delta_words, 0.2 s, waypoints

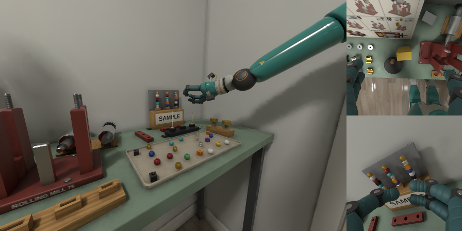R 65 12 551, -74 25 63, 66 46 59, 13, tips 0 -16 130, 12 15 131, -12 15 130. L -421 -135 124, 0 100 0, 83 0 56, 126, tips 0 75 145, 12 -74 147, -12 -74 147. Base. Head -34 10. Camera 944, 0 18 98, 100 0 0

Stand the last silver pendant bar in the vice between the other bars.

R right 29 up 8 away 9 tipnear 16 cw 6 tipleft 5 close 1t500500500i500500500m500500500
